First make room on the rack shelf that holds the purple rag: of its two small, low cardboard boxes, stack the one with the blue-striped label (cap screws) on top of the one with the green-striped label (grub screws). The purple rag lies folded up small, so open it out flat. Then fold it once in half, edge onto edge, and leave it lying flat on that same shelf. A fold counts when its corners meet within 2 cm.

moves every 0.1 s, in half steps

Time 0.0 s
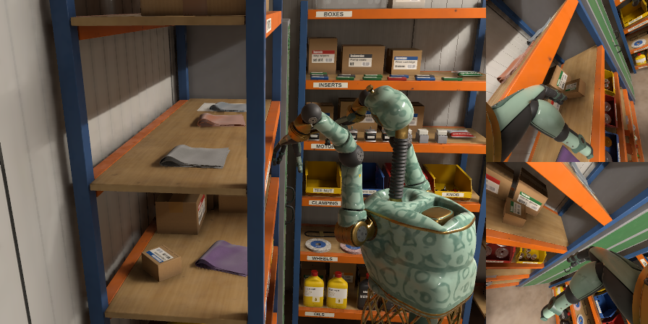C518 R585613639500600499437501578080t513490603i518589604m503590605e637608636 L537613586500600500563500422081t513510603i518411604m503411605e584605585

R504500500 L504500500
R504502500
Re502494508
R504500500
hold
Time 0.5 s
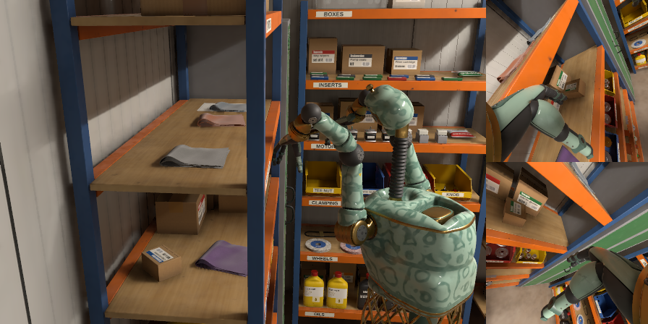C518 R584613639500600499437501578080t513490603i518589604m503590605e637607637 L537613586500600500563500422081t513510603i518411604m503411605e585604586

hold
hold
L511518474498488498500
L521536449494474496500
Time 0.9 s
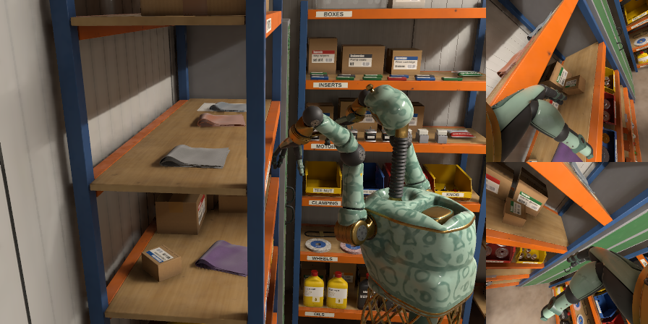C518 R584613639500600499437501578080t513490603i518589604m503590605e637607637 L538616582501600499568498427081t513510603i518411604m503411605e586604586

L524546433490464494500e513506530
L522552425490458494500e489508538
L514556424490458494500e469510537
L506556424488458492500e455512527
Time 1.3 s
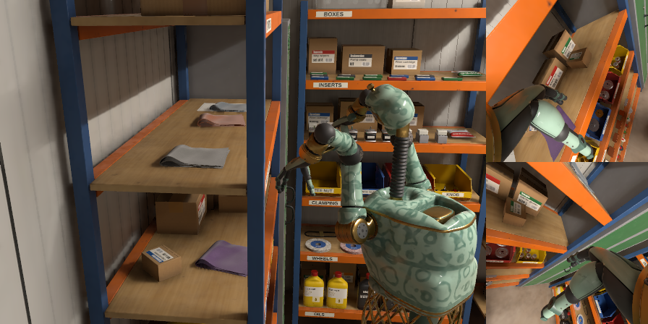C518 R585613639500600499437501578080t513490603i518589604m503590605e637607637 L542626568506600494585492447081t513510603i518411604m503411605e585606593

L500556424488456492500e456510515
L496556424490456492500
R506500498 L488552424492456494500
L478546427496456500500
